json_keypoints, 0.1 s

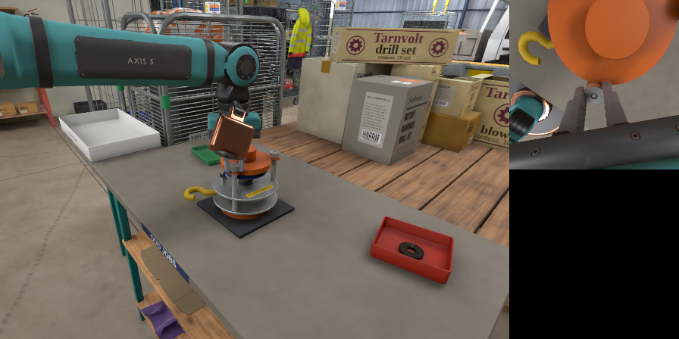R 646 -32 163, 0 0 -100, 83 -56 0, 22. Base. Camera 260 -521 454, 61 66 -43, 74 -67 2
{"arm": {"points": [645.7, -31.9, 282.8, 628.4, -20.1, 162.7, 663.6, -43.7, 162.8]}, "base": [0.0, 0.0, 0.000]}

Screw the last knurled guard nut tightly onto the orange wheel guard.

{"arm": {"points": [645.6, -31.6, 282.6, 621.2, -14.0, 162.6, 670.4, -49.0, 162.6]}, "base": [-0.1, 0.0, 0.000]}
